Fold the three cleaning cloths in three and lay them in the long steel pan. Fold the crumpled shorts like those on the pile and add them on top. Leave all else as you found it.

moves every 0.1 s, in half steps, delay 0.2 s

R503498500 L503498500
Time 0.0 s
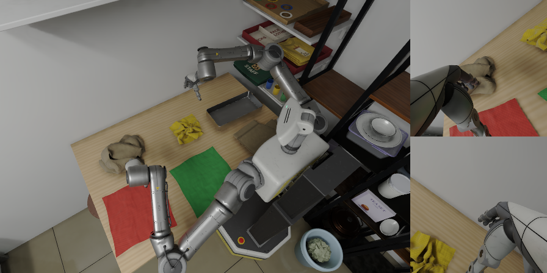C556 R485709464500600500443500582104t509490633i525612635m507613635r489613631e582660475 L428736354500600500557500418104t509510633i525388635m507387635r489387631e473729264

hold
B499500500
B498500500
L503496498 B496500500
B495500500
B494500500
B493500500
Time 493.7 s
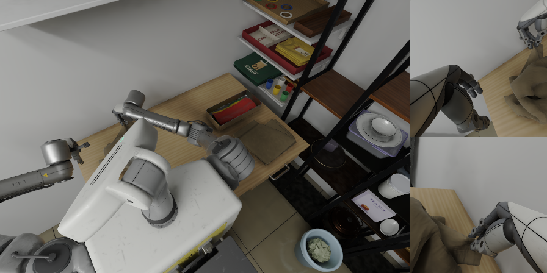C556 R393733431496600501407495537000t517539635i530554636m507557637r489551632e498702387 L363710364500600500559500419050t513482634i525417635m506416635r488416632e332629273

Rt504531487
R503494498t504531487
R506486498t504531487
R507476500t504531487
R510466500501500502500t504531487
R513460501t504531487
R514454499t504531487
R514452499501498502500t504531487
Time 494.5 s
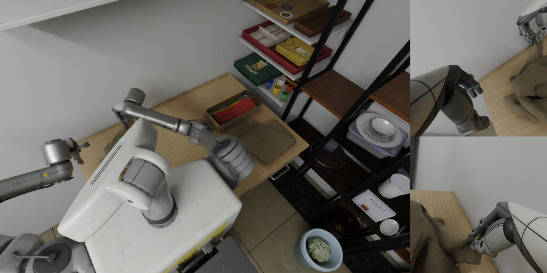C556 R394728431495600502407495537000t517539635i530554636m507557637r489551632e499701388 L363710364500600500559500419050t513482634i525417635m506416635r488416632e332629273

R513450498t504531487
R515450497500500503500t504531487
R515450497t504531487
R515452497t504531487
R515452497501500502500t504531487
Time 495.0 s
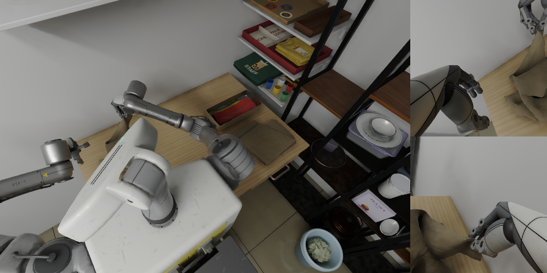C556 R397717431493600503407493536000t517539635i530554636m507557637r489551632e501698391 L363710364500600500559500419050t513482634i525417635m506416635r488416632e332629273

R516452495t504531487
R516454495500500503500t504531487
R515452494500498503500t504531487
R515452494t504531487
R515452494501500502500t504531487
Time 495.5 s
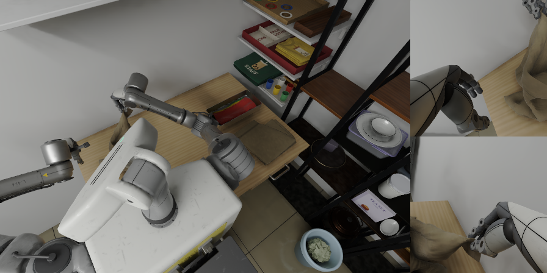C556 R400704430491600503407491537000t517539635i530554636m507557637r489551632e503696394 L363710364500600500559500419050t513482634i525417635m506416635r488416632e332629273

R517454493t504531487
R516454491501500504500t504531487
R516452491t504531487
R517452490500500503500t504531487
R519454489501500502500t504531487
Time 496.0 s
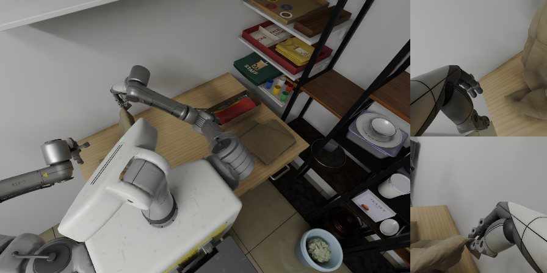C556 R404693428489599505408488536000t517539635i530554636m507557637r489551632e505693397 L363710364500600500559500419050t513482634i525417635m506416635r488416632e332629273

R519456489502500503500t504531487
R519454489t504531487
R521452487500500503500t504531487
R519454486500500503500t504531487
R519454486501500504500t504531487
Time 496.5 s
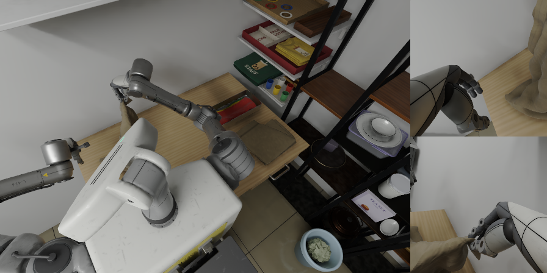C556 R408681426487599506408485536000t517539635i530554636m507557637r489551632e506689400 L363710364500600500559500419050t513482634i525417635m506416635r488416632e332629273

R521454485501500504500t504531487
R521456485t504531487
R520458483500498503500t504531487
R517462485501498504500t504531487
R514470489t504531487
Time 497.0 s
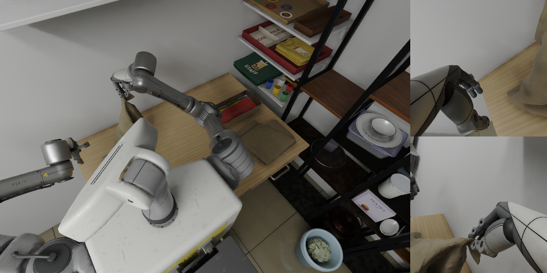C556 R412671422484598507409482536000t517539635i530554636m507557637r489551632e507686402 L363710364500600500559500419050t513482634i525417635m506416635r488416632e332629273

R511478492501500502500t504531487
Rt504531488
Rt504531487
Rt504531487
Rt504531487
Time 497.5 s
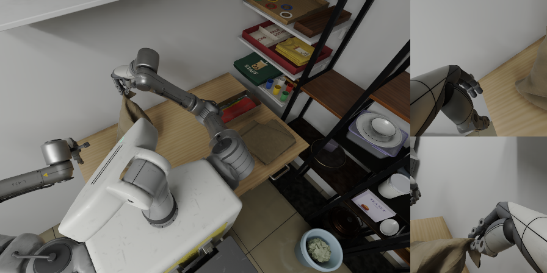C556 R415665420481598508409480535000t517540635i530554636m507557637r489551632e508684403 L363710364500600500559500419050t513482634i525417635m506416635r488416632e332629273

Rt504531487
Rt504531487
Rt504531487
Rt504531487
Rt504531487
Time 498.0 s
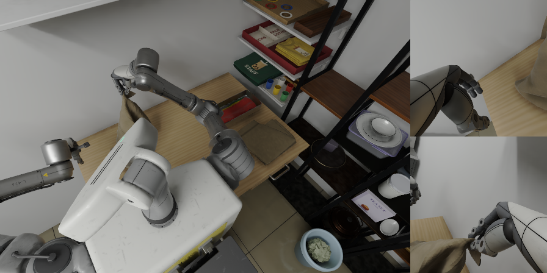C556 R415665420481598508409480535000t517540635i530554636m507557637r489551632e508684403 L363710364500600500559500419050t513482634i525417635m506416635r488416632e332629273

Rt504531487
Rt504531487
Rt504531487
Rt504531487
Rt504531487
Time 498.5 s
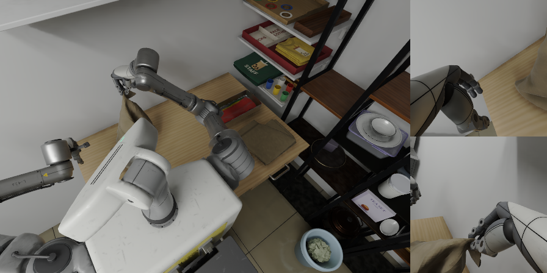C556 R415665420481598508409480535000t517540635i530554636m507557637r489551632e508684403 L363710364500600500559500419050t513482634i525417635m506416635r488416632e332629273

Rt504531487
Rt504531487
Rt504531487
Rt504531487
Rt504531487
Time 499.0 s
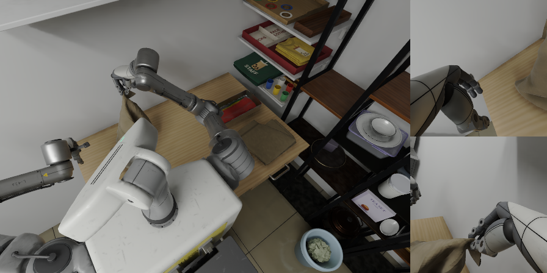C556 R415665420481598508409480535000t517540635i530554636m507557637r489551632e508684403 L363710364500600500559500419050t513482634i525417635m506416635r488416632e332629273

Rt504531487
Rt504531487
Rt504531487
Rt504531487
Rt504531487
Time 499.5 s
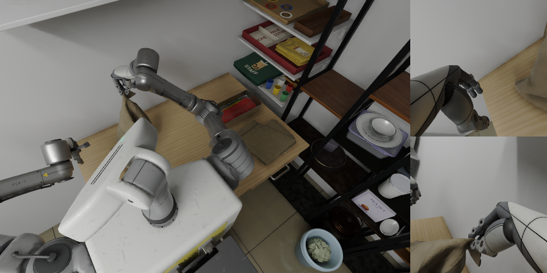C556 R415665420481598508409480535000t517540635i530554636m507557637r489551632e508684403 L363710364500600500559500419050t513482634i525417635m506416635r488416632e332629273

Rt504531487
Rt504531487
Rt504531487
Rt504531487
Rt504531487
Rt504531487 B498500500
Rt504531487 B491498500
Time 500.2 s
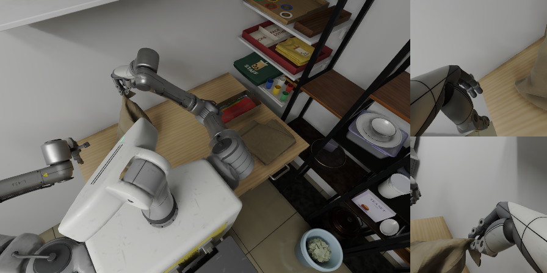C556 R415665420481598508409480535000t517540635i530554636m507557637r489551632e508684403 L363710364500600500559500419050t513482634i525417635m506416635r488416632e332629273

Rt504531487 B478495500
Rt504531487 B464492501
Rt504531487 B452489501
Rt504531487 B443487501
Rt504531487 B439486501
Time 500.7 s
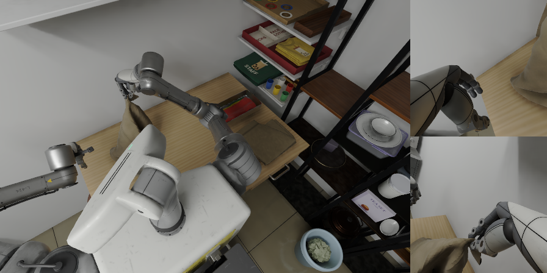C556 R422666414482598507409480535000t517540635i530554636m507557637r489551632e514684398 L371711358501600499559499420050t513482634i525417635m506416635r488416632e338629267

Rt504531487 B438487502
Rt504531487 B441487502
Rt504531487 B448488501
Rt504531487 B458490501
Rt504531487 B470494501
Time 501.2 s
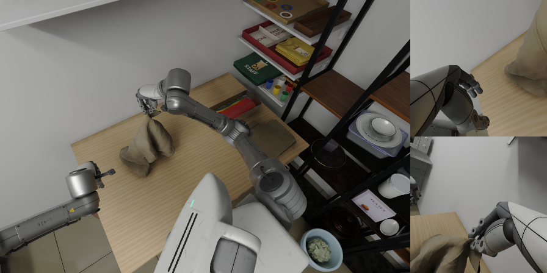C556 R446665391481598508408480535000t517540635i530554636m507557637r489551632e537684377 L395710335500600500560500420050t513482634i525417635m506416635r488416632e362629246

Rt504531487 B484497500
Rt504531487
Rt504531487
Rt504531487
Rt504531487
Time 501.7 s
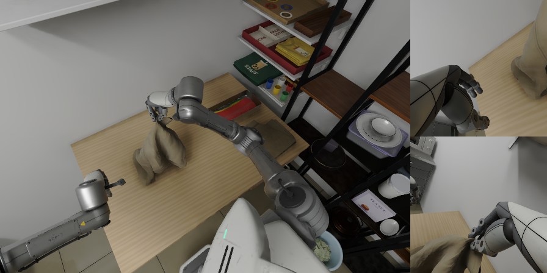C556 R454665385481598507408480535000t517540635i530554636m507557637r489551632e547684368 L403710328500600500560500420050t513482634i525417635m506416635r488416632e373629237

Rt504531487
Rt504531487
Rt504531487
Rt504531487
Rt504531487
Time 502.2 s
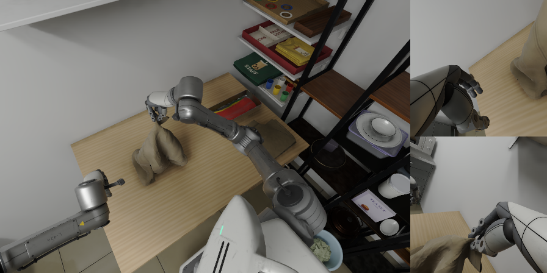C556 R454665384481598508408480535000t517540635i530554636m507557637r489551632e547684368 L403710328500600500560500420050t513482634i525417635m506416635r488416632e372629236

Rt504531487
Rt504531487
R505494496t504531487
R503488498t504531487e497490500 L503488498e501492504
R502474499t504531487e497474500 L502474499e501476504
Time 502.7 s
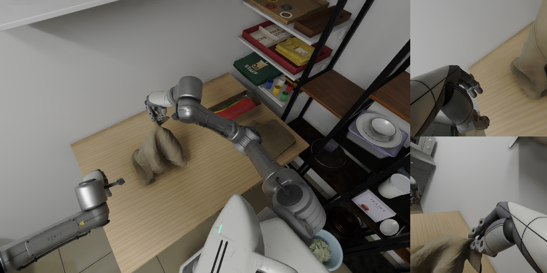C556 R454665385481598507408480535000t517540635i530554636m507557637r489551632e547684368 L403710328500600500560500420050t513482634i525417635m506416635r488416632e372629236

R502456499t504531487e497458500 L502458499e501462504
R503444498t504531487e497448502 L502446499e500452503
R503440498t504531487e495446504 L503440498e501450502
R503444498t504531487e495450504 L503444498e501452502
R503454498t504531487e496456501 L502454499e501458504
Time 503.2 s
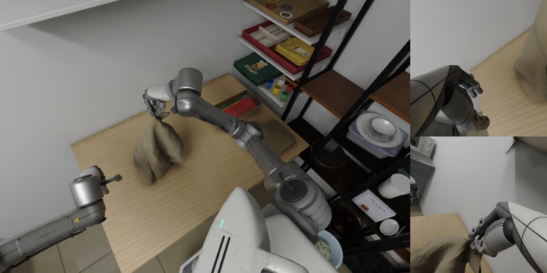C556 R454656385481598507408480535000t517540635i530554636m507557637r489551632e547677368 L403701328500600500560500420050t513482634i525417635m506416635r488416632e372622236

R502458499t504531487e497458500 L502458499e501460504
R502456499t504531487e497458500 L502458499e501460504
R503456498t504531487e497458500 L503458498e501462504
R502462496t504531487e500462497 L503464498e501466504
R502476496t504531487e502474496 L503478498e500476507
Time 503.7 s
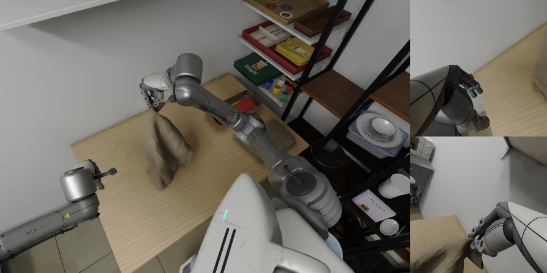C556 R454645385481598507408480535000t517540635i530554636m507557637r489551632e546665369 L403690328500600500560500420050t513482634i525417635m506416635r488416632e372610236

Rt504531487
Rt504531487
Rt504531487
Rt504531487
Rt504531487
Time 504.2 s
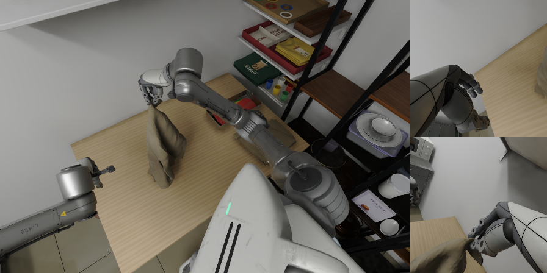C556 R454641385481598507408480535000t517540635i530554636m507557637r489551632e547660368 L403686328500600500560500420050t513482634i525417635m506416635r488416632e373605237

Rt504531487
Rt504531487
Rt504531487
Rt504531487
Rt504531487
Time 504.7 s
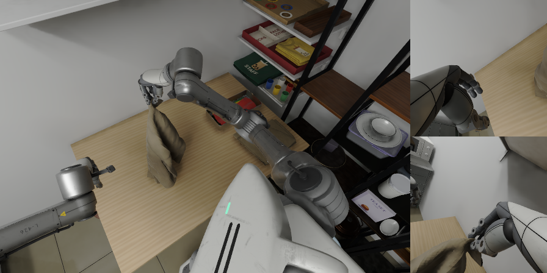C556 R454641384481598507408480535000t517540635i530554636m507557637r489551632e547660368 L403686328500600500560500420050t513482634i525417635m506416635r488416632e372605236

Rt504531487
Rt504531487
R503496498t504531487
Rt504531487
Rt504531487
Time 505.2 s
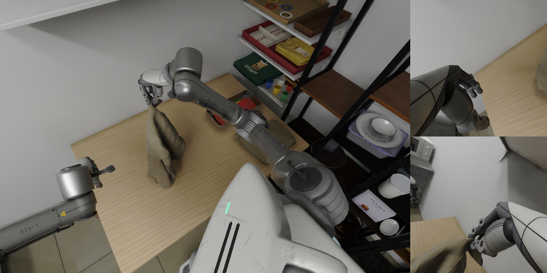C556 R454641385481598507408480535000t517540635i530554636m507557637r489551632e547660368 L403686328500600500560500420050t513482634i525417635m506416635r488416632e373605236

Rt504531487
Rt504531487
Rt504531487
Rt504531487
Rt504531487
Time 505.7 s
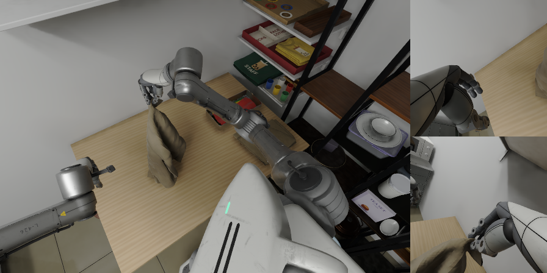C556 R454641385481598507408480535000t517540635i530554636m507557637r489551632e547660368 L403686328500600500560500420050t513482634i525417635m506416635r488416632e372605236

Rt504531487
Rt504531487
Rt504531487
Rt504531487
Rt504531487
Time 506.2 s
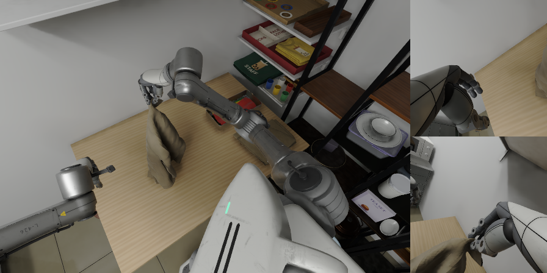C556 R454641385481598507408480535000t517540635i530554636m507557637r489551632e547660368 L403686328500600500560500420050t513482634i525417635m506416635r488416632e372605236

Rt504531487
Rt504531487
Rt504531487
Rt504531487
Rt504531487
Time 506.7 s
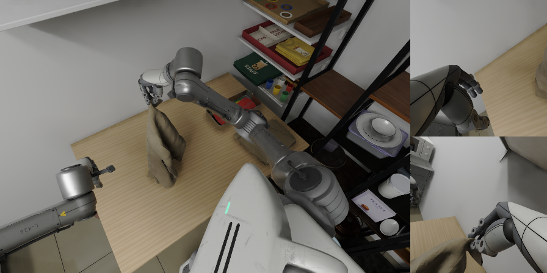C556 R454641385481598507408480535000t517540635i530554636m507557637r489551632e547660368 L403686328500600500560500420050t513482634i525417635m506416635r488416632e372605236

Rt504531487
Rt504531487
Rt504531487
Rt504531487
Rt504531487
Rt504531487
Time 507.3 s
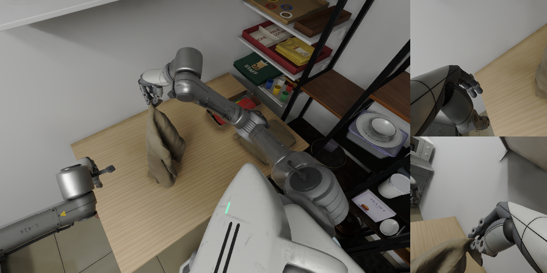C556 R454641385481598507408480535000t517540635i530554636m507557637r489551632e547660368 L403686328500600500560500420050t513482634i525417635m506416635r488416632e372605236

Rt504531487
Rt504531487
Rt504531487
Rt504531487 Lt500497500i500501500m500501500r500502500
R501490494500496500500t504531487 L499498498503502498500t501495500i500505500m500504500r500505500
R500484490500492500500t504531487 L493496500504504495500
